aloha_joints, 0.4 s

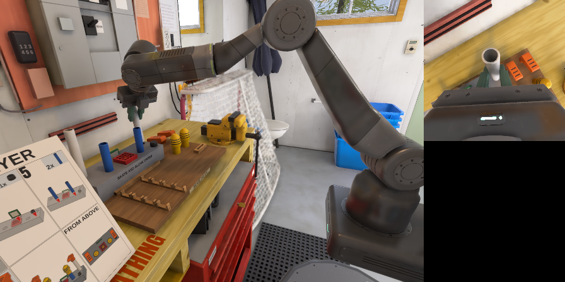R joints -17 52 46 -24 60 49, 783 88 165, 49 -22 -84, -41 -91 0, 21. Torso joints 352. Base. Camera 244 637 376, 39 -83 -39, -91 -41 -3
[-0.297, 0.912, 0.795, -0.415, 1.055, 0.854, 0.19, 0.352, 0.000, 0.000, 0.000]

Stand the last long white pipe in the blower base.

[-0.304, 0.905, 0.851, -0.461, 0.992, 0.898, 0.00, 0.352, 0.000, 0.000, 0.000]
